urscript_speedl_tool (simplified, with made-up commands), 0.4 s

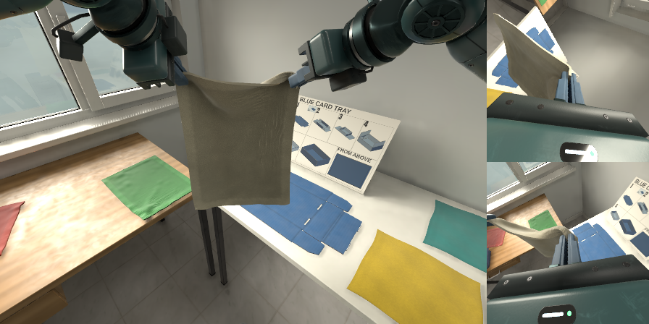R 99 100 396, -40 54 74, 88 0 48, 3. L -112 93 394, 13 65 75, -7 -75 66, 3. Base. Head 0 35. Camera 1364, 0 58 81, 100 0 0

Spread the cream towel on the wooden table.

right: speedl(in_tool([0.000, 0.000, 0.000, 0.00, 0.00, 0.00]), a=5)
right: rq_move(255)
left: speedl(in_tool([0.000, 0.000, 0.000, 0.00, 0.00, 0.00]), a=5)
left: rq_move(244)
set_base([0.017, 0.017, 0.052])
set_head([0.00, 0.00])
